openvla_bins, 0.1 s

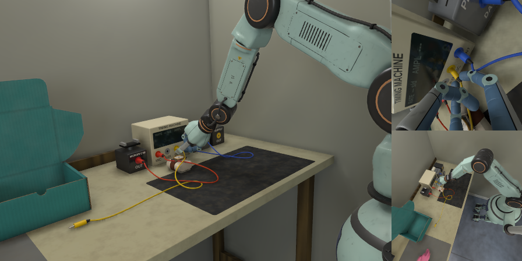R -50 64 1165, -54 52 66, 39 85 -34, 22, tips 0 28 101, 12 8 143, -14 5 144. Base. Camera 391, -5 -97 -24

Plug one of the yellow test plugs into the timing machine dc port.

128 128 128 128 128 128 60 128 128 128 131 130 129 126 130 130 128 128 128
